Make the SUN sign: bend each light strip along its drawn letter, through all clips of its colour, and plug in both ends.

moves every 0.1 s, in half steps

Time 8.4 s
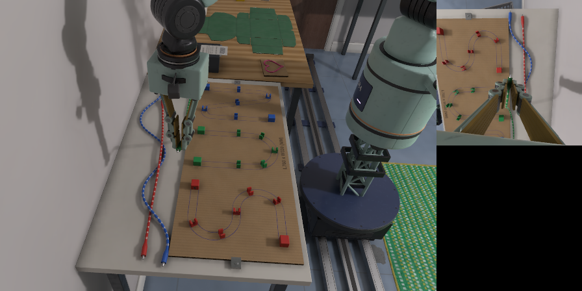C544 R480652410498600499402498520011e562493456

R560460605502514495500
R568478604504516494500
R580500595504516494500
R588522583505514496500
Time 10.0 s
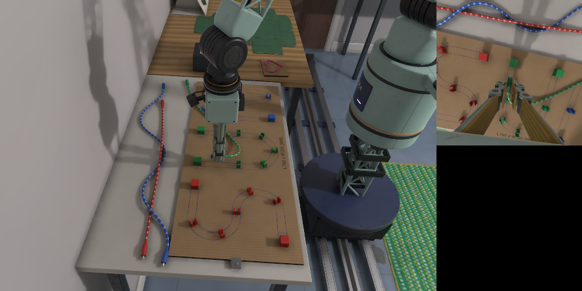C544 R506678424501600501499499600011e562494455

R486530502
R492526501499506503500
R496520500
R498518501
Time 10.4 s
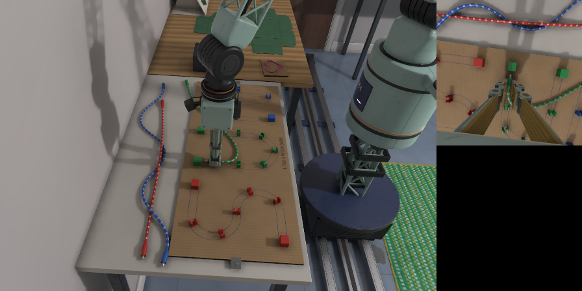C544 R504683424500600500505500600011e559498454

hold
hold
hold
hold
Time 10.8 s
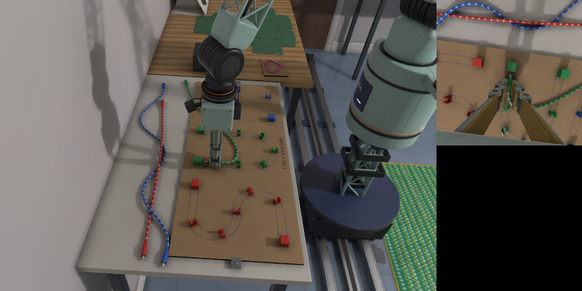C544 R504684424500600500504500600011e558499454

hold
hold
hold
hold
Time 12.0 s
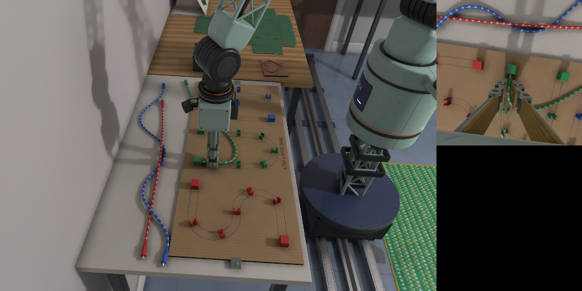C544 R502684424500600500504500600011e557499454

R487500499
R485500500
R483500500
R481500501
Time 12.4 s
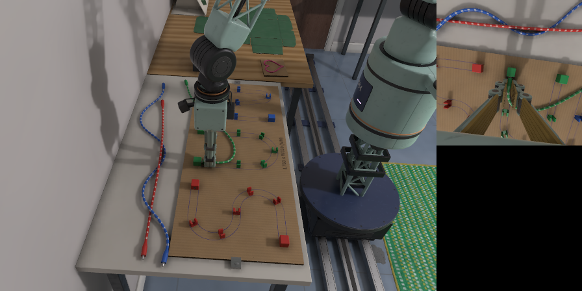C544 R500684424501600501504499600011e556500455

R478500500
R478500500
R482500499
R484500498
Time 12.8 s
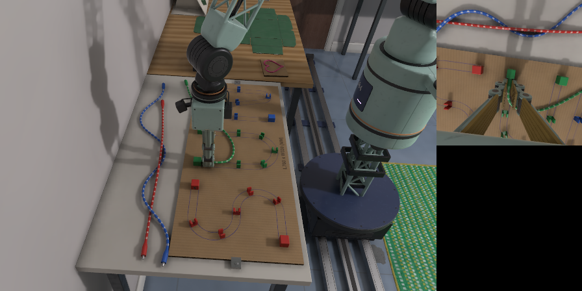C544 R499684424502600501504499600011e555501455

R493500499
R499500498
R502500499
hold
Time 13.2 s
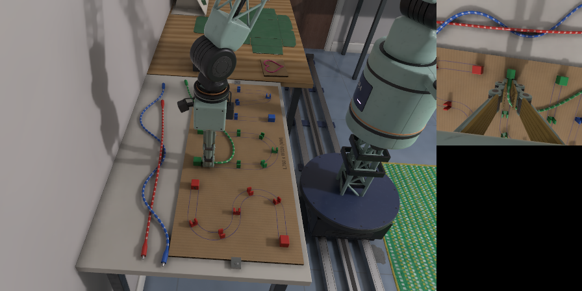C544 R499684424499600500504500600011e556500455

hold
R500500500500500500512
hold
hold
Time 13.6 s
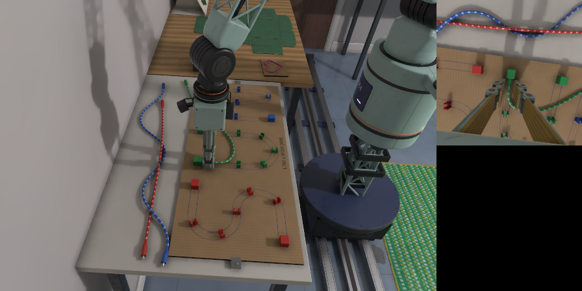C544 R499684424500600500504500600023e556500455

hold
R500490500
R500474500
R504466505500490500500
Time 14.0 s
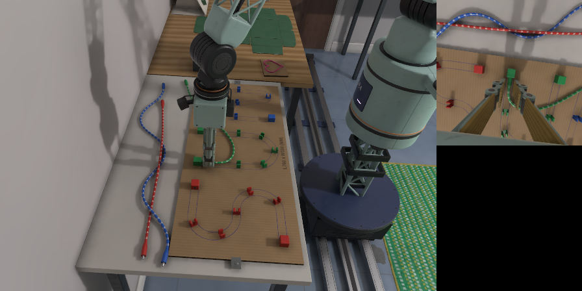C544 R499682424500600500504500600024e557499455

R511476511500472500500
R520490518499452498500
R529494523499432498500
R533492528500420500500
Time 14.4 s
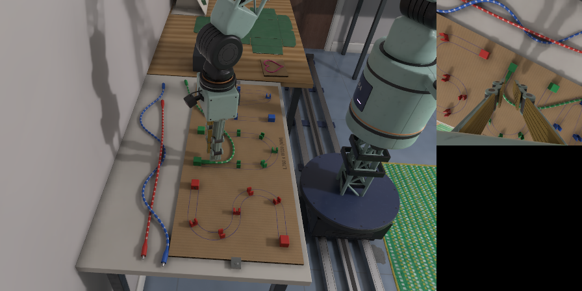C544 R504678428500600499466500594024e560494458

R536492531502418499500
R534494531502418499500
R534496530502416499500
R535498529502416499500
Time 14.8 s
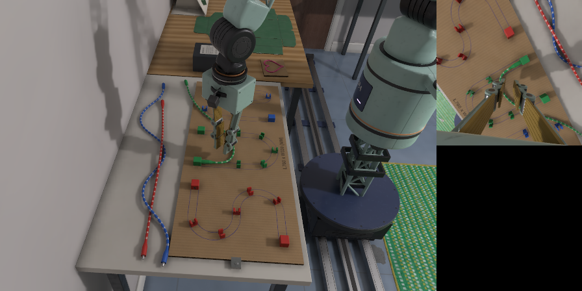C544 R511677434499600500419499558024e562489461

R535500529501416497500
R534502530501418497500
R528504527502428499500
R524506523502442499500
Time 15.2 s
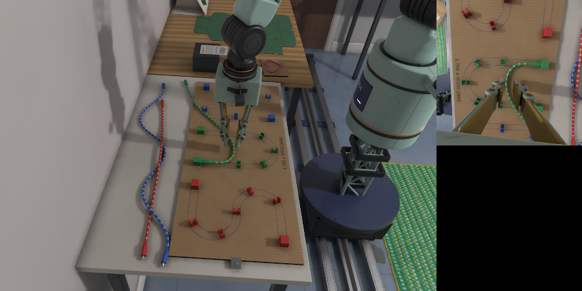C544 R517677439499600500401499512024e564487463

R513504512502464499500
R507502506501486497500
hold
hold
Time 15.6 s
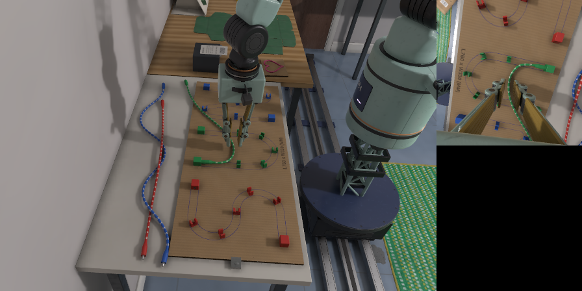C544 R519678441500600500400500496024e564486464

R499518498500502500500
R500532496500504500500
R500538496
R499526498
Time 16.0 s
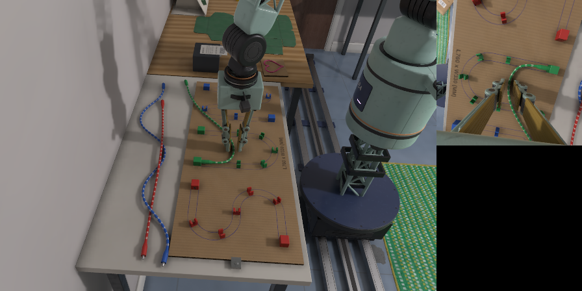C544 R519683440500600500400500498024e561490462

R500516500
R500508500500500500477
hold
hold
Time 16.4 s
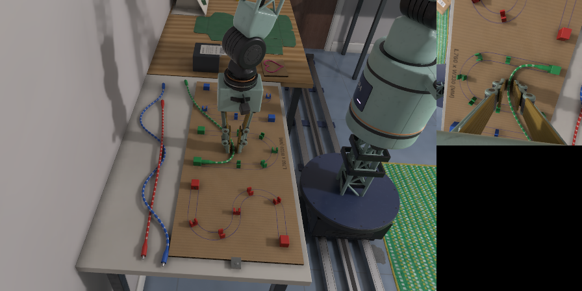C544 R519685440500600500400500498024e560491461

hold
hold
hold
hold
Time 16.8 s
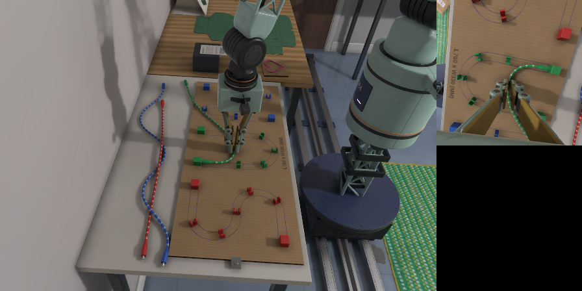C544 R519685440500600500400500498006e560492461

hold
R500496500
R501482502
R500470500500502500500
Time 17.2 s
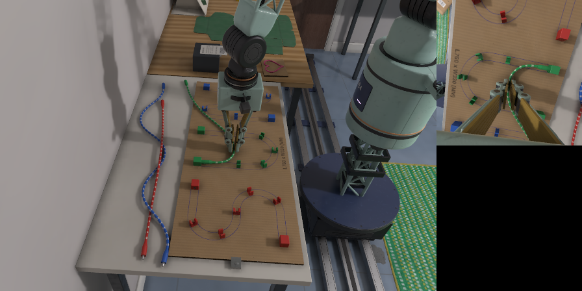C544 R519683441500600500400500498006e561491462

R505472496500514500500
R510486492500532500500
R517496484500552500500
R520498479500566500500
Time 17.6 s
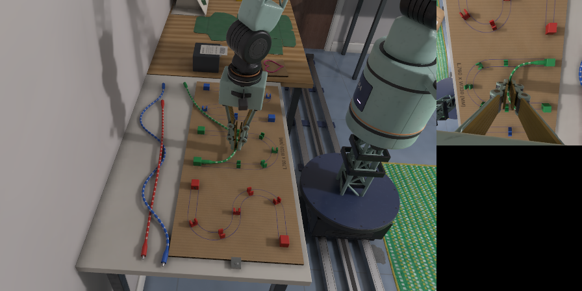C544 R522680438500600500403500525006e564488461

R522498474500574500500
R520500475499574498500
R519500473499574498500
R517502472499576498500
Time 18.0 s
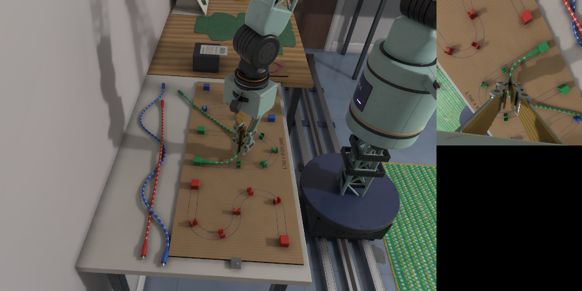C544 R525680434500600500425500566006e567487457

R515500468500576500500
R511500468498576501500
R508500467498576501500
R508500467497574499500
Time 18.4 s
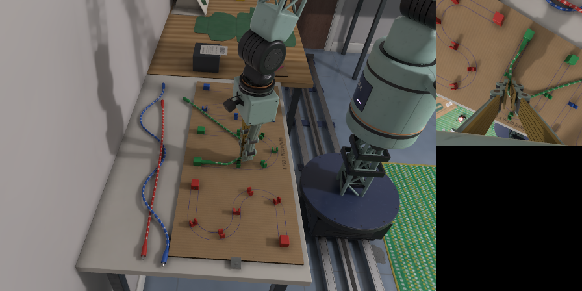C544 R528680426500600500477500597006e569488453

R506500472499560498500
R502502480500544500500
R500510489500524500500
R501520497
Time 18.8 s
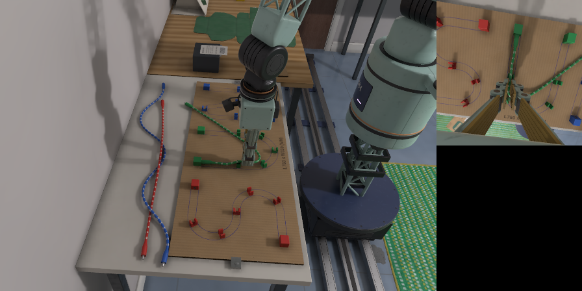C544 R529681423501600501504499600006e570489450

R500524500
R500522500498502501514
R497514499
hold
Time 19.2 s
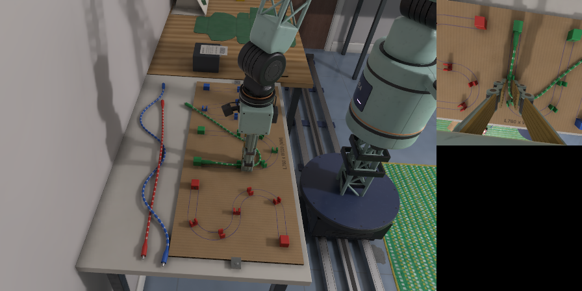C544 R529685423501600500505500600020e567492449

hold
R500498500500498500503
R500480500
R500464500500496500500
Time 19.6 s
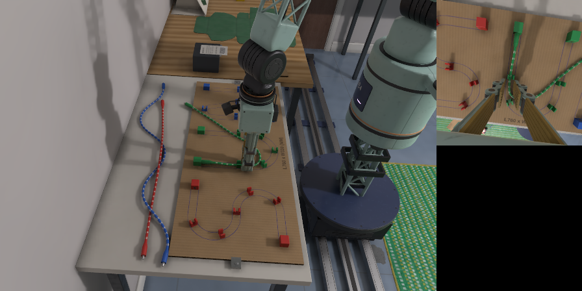C544 R529682423500600500504500600023e568491449

R498468501500484500500
R496486502500464500500
R492496501500442500500
R492492501500426500500
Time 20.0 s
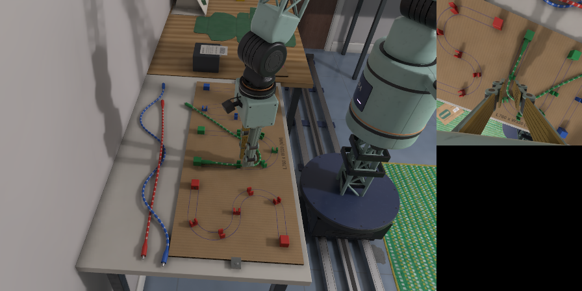C544 R528679423500600500474500597023e570488451

R489492500500418500500
R487496499500416500500
R487496501500416500500
R487498501500418500500
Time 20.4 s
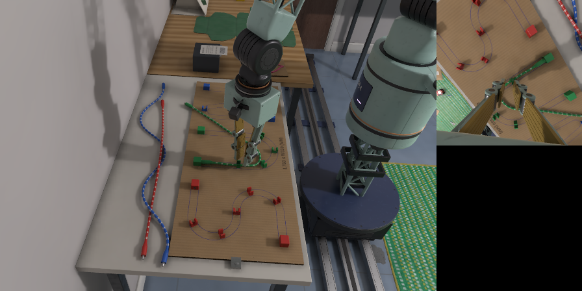C544 R525678423501600500424501565023e570488452

R487500501501418502500
R487502501501418502500
R489504500500426500500
R492506501500442500500
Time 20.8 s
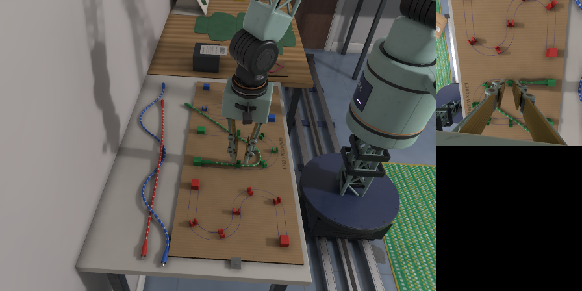C544 R523678423500600500401500515024e569488452

R496512500500464500500
R500518500
R500524500
R500522500
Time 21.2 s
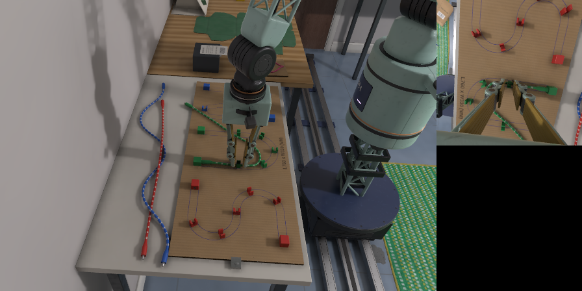C544 R523682423501600500400501504024e567491451

R500514500
R500506500
R500498500
R500490500
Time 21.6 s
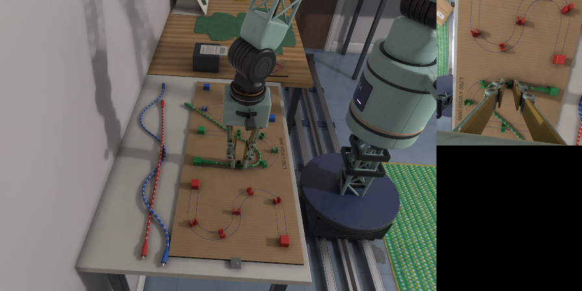C544 R522683423500600500400500505024e566492451

R500480500
R500470500
R500474500
hold
